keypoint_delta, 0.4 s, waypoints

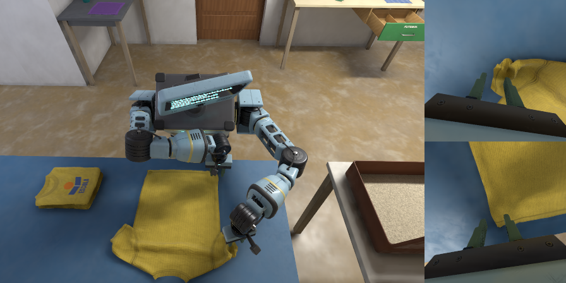R 25 960 634, -5 100 1, -100 -5 2, 38. L 92 962 329, -5 100 -1, -95 -5 -30, 38. Base. Camera 1000, 0 76 65, 100 0 0

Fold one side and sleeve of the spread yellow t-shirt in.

R499524498500501501500501501 L500523500 B500500500
